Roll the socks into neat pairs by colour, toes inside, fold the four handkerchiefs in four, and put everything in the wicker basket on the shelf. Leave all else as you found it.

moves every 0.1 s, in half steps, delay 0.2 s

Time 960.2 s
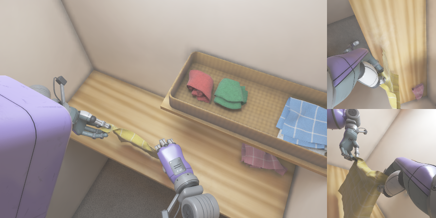C560 R484675315473579556466438571000t515544622i521555625m505552624r488549622e502687209 L439675337594530484530405494000t515457622i521445625m504446624r487449622e355676300

R474524446507486505500e482486435 L474522446501514506500
R477528447507486505500e477486439 L476526449501514506500
R481538462 L482536464501510511500
R489548481501500502500 L492544482503504514500
R494554490500504500500 L496550489503500514500
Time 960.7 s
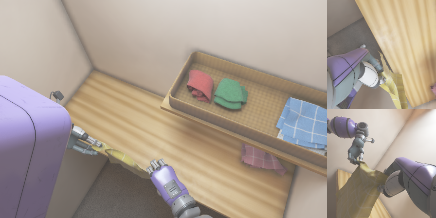C560 R477681301463574556459433562000t515544622i521555625m505552624r488549622e499683193 L432681323589536472534407489000t515457622i521445625m504446624r487449622e345673293

R496550493500506500500 L498548492505500513500
R501536506497508499500 L504536507505498513500
R510522522496512497500 L513520523504496511500
R517514534496514497500 L517512534503494510500
R514512533496514497500 L516510532502496508500
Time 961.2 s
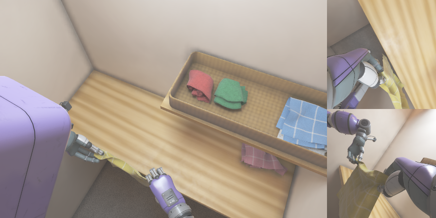C560 R477692301467575557463434565000t515544622i521555625m505552624r488549622e493683188 L432693323584548474545412485000t515457622i521445625m504446624r487449622e346674292

R509506520496510497500 L510506517501496506500
L503502505
hold
L500500500
hold
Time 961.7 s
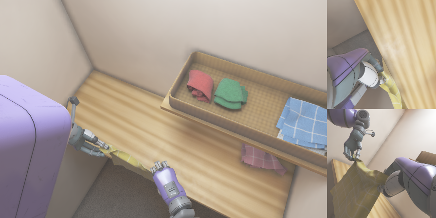C560 R479694306472577558467436569000t515544622i521555625m505552624r488549622e491685191 L434694327582552476550414486000t515457622i521445625m504446624r487449622e349674296

hold
hold
hold
hold
hold
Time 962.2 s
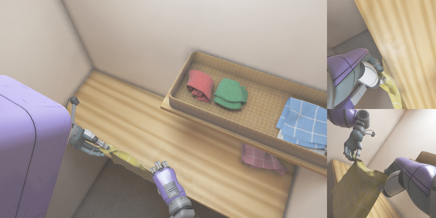C560 R479694306472577558467436569000t515544622i521555625m505552624r488549622e491685191 L434694327582552476550414486000t515457622i521445625m504446624r487449622e349674296

hold
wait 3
R506502515497506499500 L508504514501500502500
R512506530495512498500 L514506529502498503500
R517508539495516498500 L519508538500496504500
R516510537495516498500e470518536 L519508538500496504500
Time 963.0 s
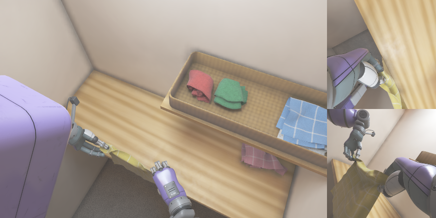C560 R480694306473577558467436570000t515544622i521555625m505552624r488549622e491685192 L435695328582552477550415486000t515457622i521445625m504446624r487449622e350674297

R515508535495518498500 L518508536503496505500
R516508537494518497500 L518508536503498505500
R517510539494518497500e486512536 L517512539501498506500
R515514540495518498500e495508532 L520514539501498506500
R518516540496520500500e496508530 L521514541503498505500
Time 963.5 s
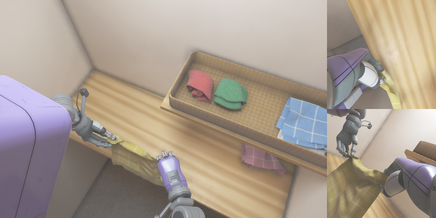C560 R485697317483581556478441578000t515544622i521555625m505552624r488549622e484690203 L440697339580556479554417486000t515457622i521445625m504446624r487449622e359675304

R518516540495520498500e495508532 L521514541503500505500
R518516540495520498500e494506533 L521516541501500506500
R516514541496520497500e490506535 L520516539502500508500
R517516539497520499500e492506534 L519516538502500508500
R515518535496516500500e494504533 L518516536501500506500
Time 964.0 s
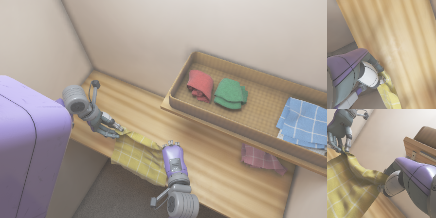C560 R489700326492583555490445583000t515544622i521555625m505552624r488549622e483691210 L444701348578560480558420486000t515457622i521445625m504446624r487449622e366674309

R515516535496516500500e495502535 L518516536503500505500
R516516537495516498500e495502535 L518516536503498505500
R515518535495516498500e496502537 L517518534501498506500
R514516533496516500500e496500534 L517516534501500506500
R509518520496512500500e495500519 L511516519503500505500
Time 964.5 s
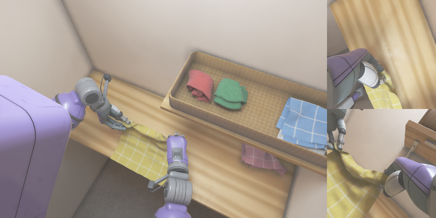C560 R494705336501586552503448585000t515544622i521555625m505552624r488549622e481692219 L449705357574565481563424484000t515457622i521445625m504446624r487449622e374672315

R503518505497508499500e496500505 L504518503503500505500
R497518495497506499500e496502493 L497518495503500505500
R495516491e499500489 L496516493503500505500
R493514488498504501500e501500486 L495514487501498506500
R492508482498502501500e503500480 L492508482
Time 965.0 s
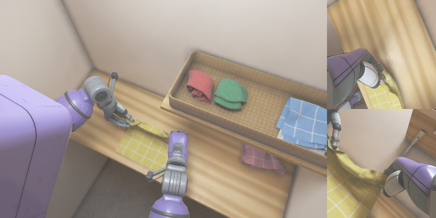C560 R496709340506587549511451586000t515544622i521555625m505552624r488549622e481693223 L451710361571568482566427483000t515457622i521445625m504446624r487449622e378671317

R490506478497500499500e505500476 L489506476500500504500
R490504478497500499500e506498478 L490504478
R494504485 L494502485502502503500
R497502495
hold
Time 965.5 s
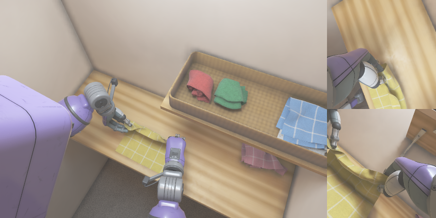C560 R493712335507588547513453587000t515544622i521555625m505552624r488549622e481692218 L449712356568571483569430483000t515457622i521445625m504446624r487449622e376673314

hold
hold
hold
R501508493 L500506491498498501500
R501516486504502500500e504498479 L498510480
R503520480504504500500e505498472 L499512473501498502500
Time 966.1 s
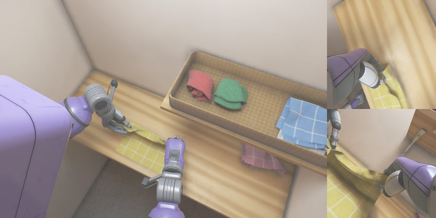C560 R493712335507588547513453587000t515544622i521555625m505552624r488549622e481692217 L448712356567572483570431482000t515457622i521445625m504446624r487449622e376673314

R501518481504504500500e504498475 L498512476
R496520481e505496476 L494518478501500502500
R492522482e507496475 L490522478499500503500
R491524480502500499500e502496476 L490522478500500504500
R490524478500500500500e492498477 L490522478
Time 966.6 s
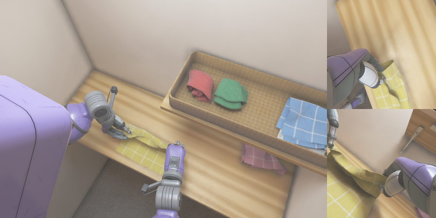C560 R493717330508587549515450586000t515544622i521555625m505552624r488549622e483691211 L447716350566573484571432483000t515457622i521445625m504446624r487449622e373675310

R488520479498500501500e489498481 L490520478
R488520479496500500500 L488520479
R489520481496500500500 L488520479
R489518481496500500500 L489518481
R490518483494500501500 L489520481499500498500
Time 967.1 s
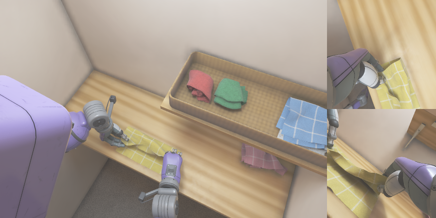C560 R490722325508587548515451586000t515544622i521555625m505552624r488549622e481691206 L445721345565574484572433483000t515457622i521445625m504446624r487449622e370677307

R492516486494500501500 L492516486
R493516488492500502500 L492516486498500497500
R493514488492500502500 L493514488500500496500
L495510491500500496500
R498502497 L498504497
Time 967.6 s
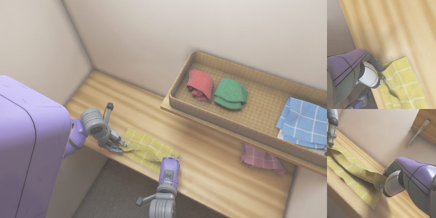C560 R488727320507590543515457589000t515544622i521555625m505552624r488549622e479690204 L442726341567573484571431483000t515457622i521445625m504446624r487449622e366679302

R500500500
hold
hold
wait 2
R501500502502502499500 L501500502497502495500
R502502503503504498500 L500502504496504489500
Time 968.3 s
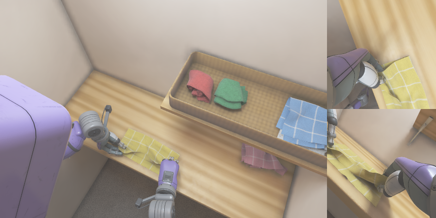C560 R488728320506591542515458589000t515544622i521555625m505552624r488549622e479690203 L442727340568572484570430483000t515457622i521445625m504446624r487449622e365679302

R502504503504504500500 L498502505497504486500
R501504502504504500500 L498502505498504488500
L500500504500504491500t502493498i499507498m500502500r500499500
R500500500502502499500 L501500502t501501500i500502499m500499500r500495500
L503498501t500507502i500498500m500497501r500493500
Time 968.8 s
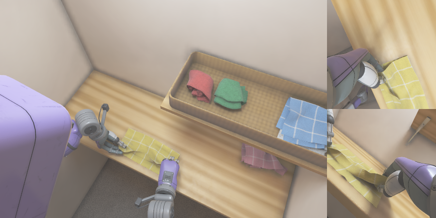C560 R488728320508589544518455587000t515544622i521555625m505552624r488549622e476691203 L442727341574565480562424483000t515457622i521444625m504445624r487449622e363679301

L504498500t500509502i500497500m500495501r500493500
L503498498t500509502i500495501r500495500
L502498499t500505501r500496500
L502498499t500505500i500496500m500496500r500495500
L500496500t500501500i500499500m500498500r500498500
